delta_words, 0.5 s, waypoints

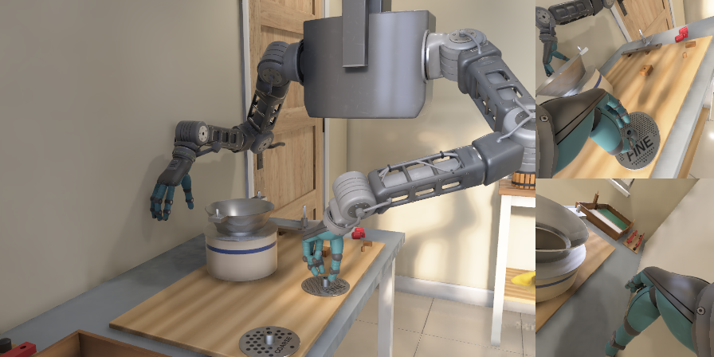R -248 318 1203, 0 100 0, -45 0 -89, 96, tips 15 -12 123, 21 106 124, 4 106 125, -13 107 122. L 116 404 965, 0 100 1, 55 0 -84, 28, tips 15 -25 124, 24 -68 125, 6 -69 125, -10 -40 66. Base. Camera 449, 0 19 98, 100 2 0

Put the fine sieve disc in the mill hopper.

R right 0 L down 14 tipaway 0 close 1t500500500i500500500m500500500r500500500
